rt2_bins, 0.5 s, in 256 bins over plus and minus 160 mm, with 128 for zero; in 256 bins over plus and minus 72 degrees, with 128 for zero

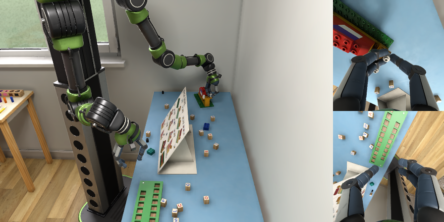R 355 -321 1037, 1 0 -100, -64 -77 -1, 43, tips 0 -31 145, 12 30 147, -12 30 147. L 383 624 832, -3 1 -100, 89 -45 -4, 3, tips 0 10 144, 12 -9 145, -12 -10 146. Base. Camera 796 -922 1693, -37 76 -53, 91 42 -3

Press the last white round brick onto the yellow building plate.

0 128 128 128 128 128 128 165 128 128 128 128 128 128 128 128 128 128 128 130 128 128 128 255 128 128 128 128 128 128 128 128 128 128 128 128
